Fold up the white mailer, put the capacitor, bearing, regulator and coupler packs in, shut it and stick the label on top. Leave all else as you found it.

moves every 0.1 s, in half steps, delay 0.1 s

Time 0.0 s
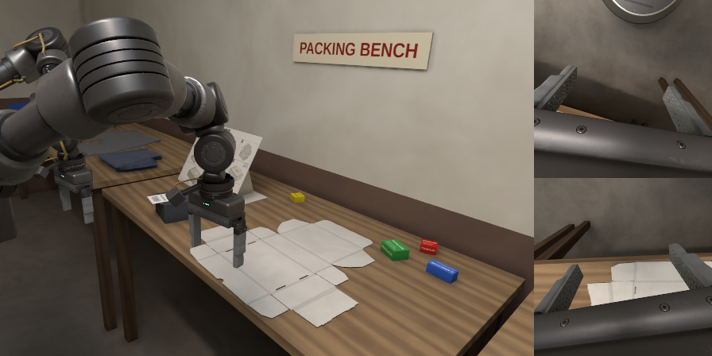C519 R480599420500600500422500562110e461509365 L378610482500600500421500562110e351506526

hold
R500496500 L500498500
R500490500e500490500 L500490500e500490500
R500480500e500480500 L500480500e500480500
R499472502e500472500 L500470500e500470500
R497464500e500464500 L498464499e500464500
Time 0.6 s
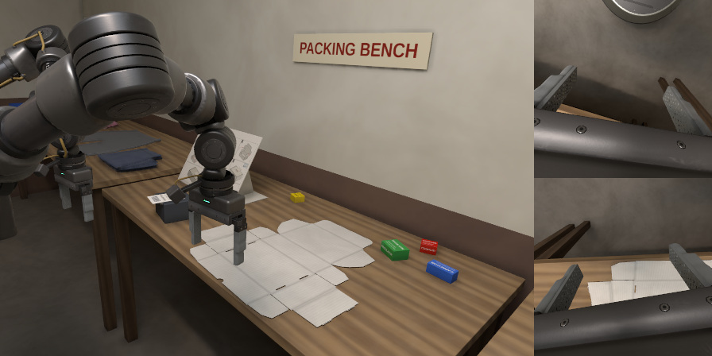C519 R480597420500600500421500562110e460507365 L378607482500600500421500562110e351504526

R498454499e498456499 L498454499e499456502
R500444500e498450499 L499446502e497450500
R500444500e497450500 L499446502e497448500
R500448500e497452500 L500450500e497450500
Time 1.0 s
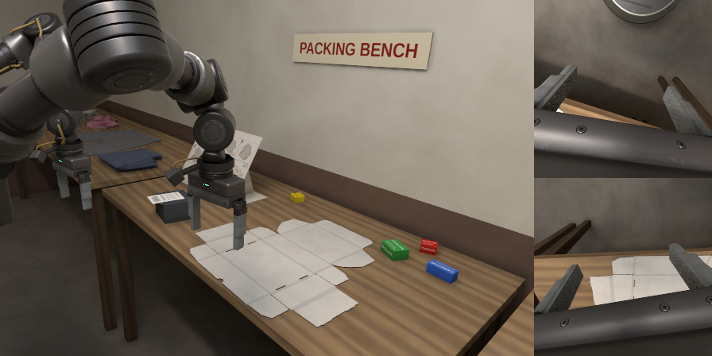C519 R480586420500600500421500562110e460496365 L378597482500600500421500562110e350493526

R500458500e500456500 L500456500e500456500
R500460500e502458501 L500458500e500458500
R500458500e500458500 L500458500e500458500
R500456500e500458500 L500458500e500458500
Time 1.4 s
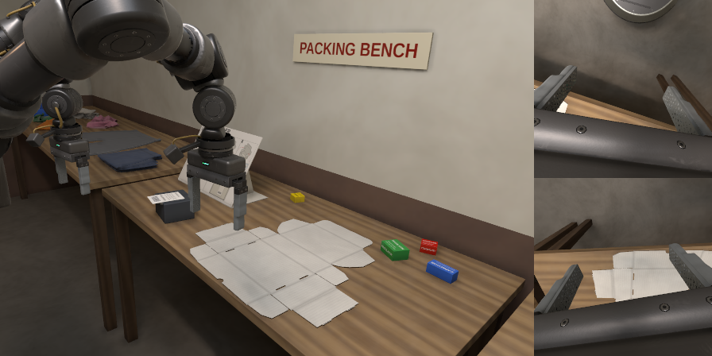C519 R480577420500600500421500562110e460487365 L378588482500600500421500562110e350484526

R497458500e500458500 L497460500e500458500
R497460500e502458501 L497460500e502460501
R500458500e500458500 L500456500e500458500
R500458500e500458500 L500456500e500458500
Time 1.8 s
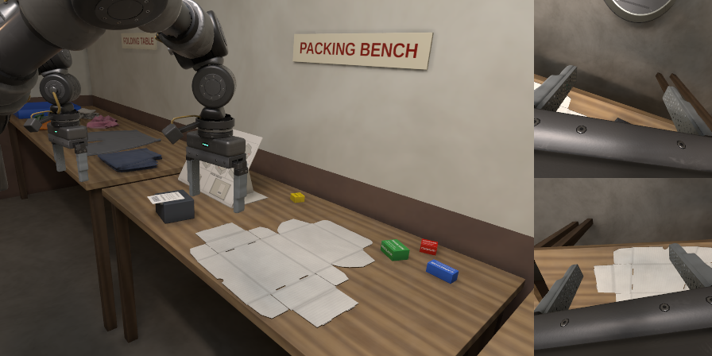C519 R479569420500600500421500562110e460478365 L378579482500600500421500562110e350475526

R500458500e500458500 L500458500e500456500
R500456500e500456500 L500458500e500456500
R500456500e500458500 L500458500e500458500
R500458500e500460500 L499460502e500460500
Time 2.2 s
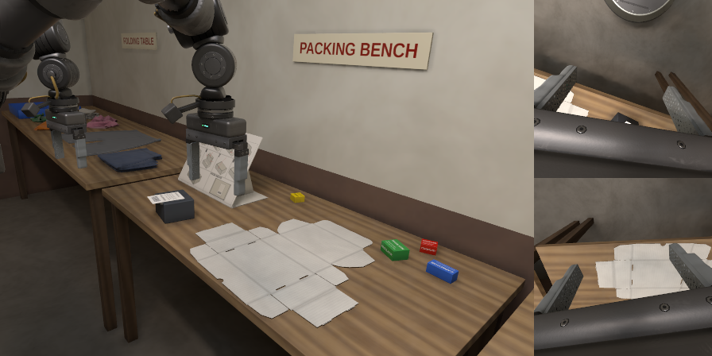C519 R480561420500600500421500562110e460471365 L378571482500600500421500562110e350468526

R499458502e500458500 L499458502e500458500
R499456502e500456500 L500456500e500456500
R498456499e500456500 L500456500e500456500
R498458499e500458500 L498458499e502458501
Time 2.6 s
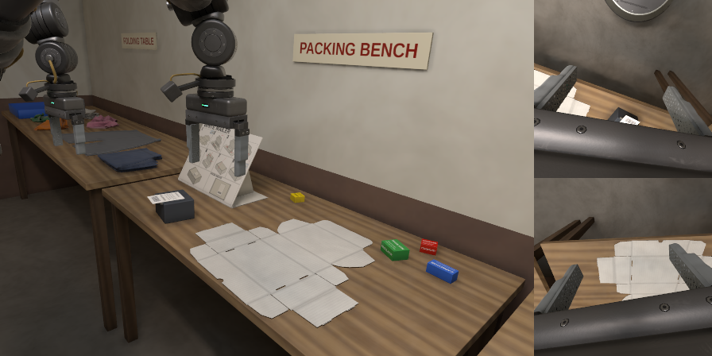C519 R480551420500600500422500562110e460460365 L378562482500600500421500562110e350457526

R500458500e500458500 L498458499e500458500
R500460500e502460501 L500460500e500460500
R500460500e500460500 L500460500e500460500
R499460502e500460500 L499460502e500460500
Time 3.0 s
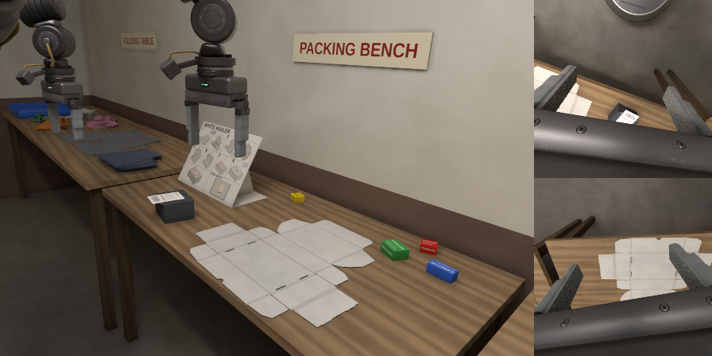C519 R480543420500600500421500562110e460452365 L378553482500600500421500562110e350449526

R499460502e500460500 L499460502e500460500
R500464500e503462500 L499464502e503462500
R498472499e504466501 L500472500e507468501
R500482500e503478500 L500482500e506480499
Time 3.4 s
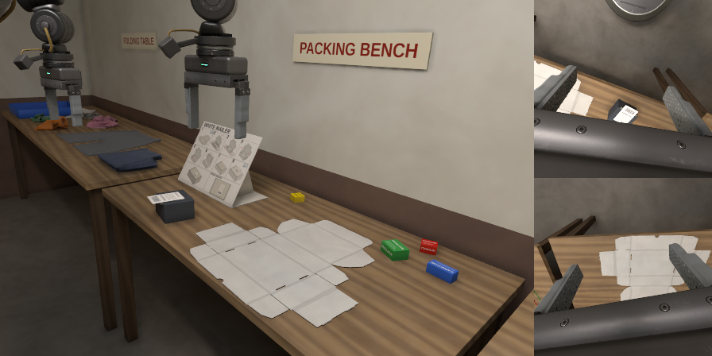C519 R480535420500600500421500562110e460444365 L378545482500600500421500562110e351441526

R500490500
hold
L498498499
hold
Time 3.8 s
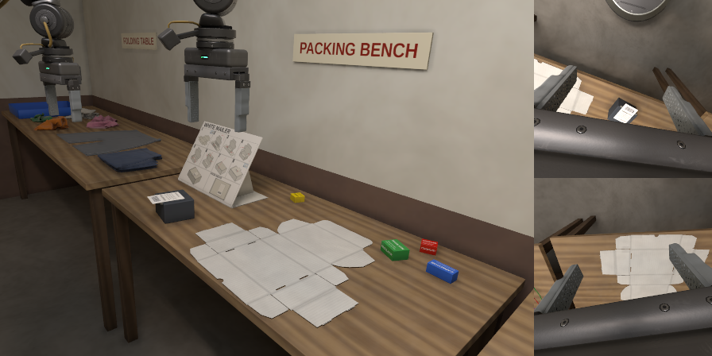C519 R480534420500600500422500562110e461443365 L378544482500600500421500562110e351441526

hold
L500498500
B500500498
B500500493
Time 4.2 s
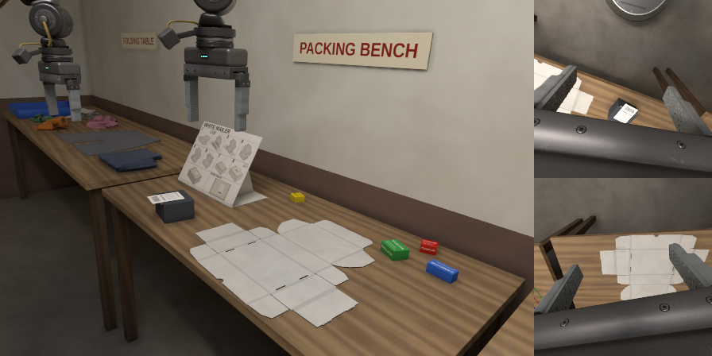C519 R480533420500600500422500562110e460443365 L378544482500600500421500562110e351440526

B500500484
B500500474
B500500465
R499500494 B500500457
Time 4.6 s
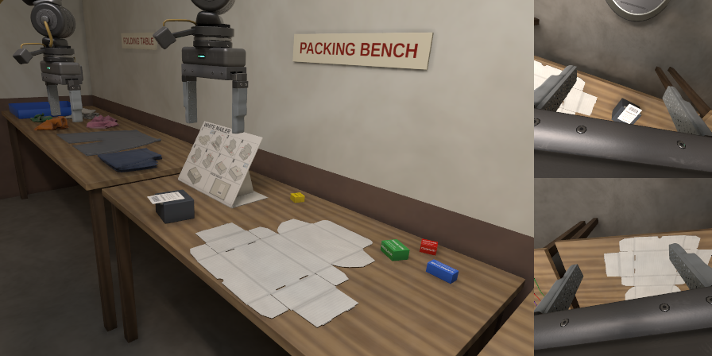C519 R479533414500600500424500565110e458443359 L381544480500600500424500565110e355440525

B500500449
L500500497 B500500442
B500500437
R498498499 B500500430
